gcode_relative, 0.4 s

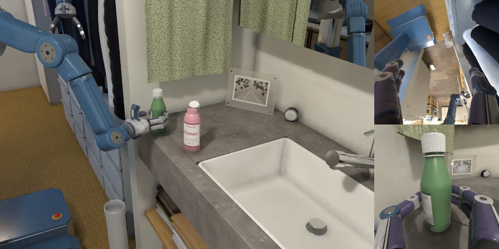R 604 -518 920, 90 44 0, 44 -90 0, 48, tips 0 -33 145, 12 32 146, -12 32 146. L 435 118 1088, -14 -35 -93, 93 -37 0, 126, tips 0 75 146, 12 -73 147, -12 -73 147. Camera 134 -1638 1495, 42 79 -45, 88 -47 0

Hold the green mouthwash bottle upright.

T1 G91 G1 X-15.9 Y-3.9 Z23.1 A-0.1 B0.2 C-0.4 S33.1
T2 G91 G1 X1.8 Y3.7 Z-7.5 A-0.7 B-5.9 C-16.9 S107.2
T2 M100 (thumb) 0.0 -12.0 -0.1
T2 M100 (index) 0.0 13.1 -0.5
T2 M100 (middle) 0.0 13.1 -0.4
